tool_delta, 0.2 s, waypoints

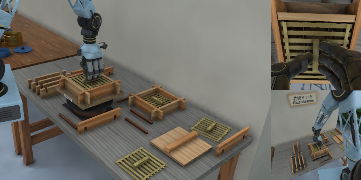R -182 657 1377, 0 100 0, 65 0 -76, 9, tips 0 -17 175, 30 14 178, 0 15 177, -30 16 177. Base. Camera 847, 3 46 89, 100 -6 0

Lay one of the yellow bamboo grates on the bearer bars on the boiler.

R499501518500500500491t500511495i500493497m500496498r500494498 B500500500
